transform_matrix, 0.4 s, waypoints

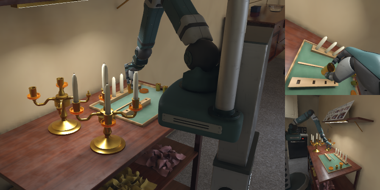R 501 -342 911, -1 0 -100, 78 -62 0, 14, tips 15 28 124, 15 68 126, 6 44 63. Base. Camera -178 981 1503, 38 -83 -40, -90 -43 2
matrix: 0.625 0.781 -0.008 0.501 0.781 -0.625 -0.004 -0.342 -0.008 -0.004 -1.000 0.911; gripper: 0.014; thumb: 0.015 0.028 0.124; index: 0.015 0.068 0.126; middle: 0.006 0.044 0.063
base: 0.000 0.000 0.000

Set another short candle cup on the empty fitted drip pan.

matrix: 0.456 0.890 -0.004 0.626 0.890 -0.456 -0.004 -0.274 -0.005 -0.002 -1.000 0.972; gripper: 0.000; thumb: 0.016 0.041 0.121; index: 0.017 0.055 0.122; middle: 0.006 0.044 0.062
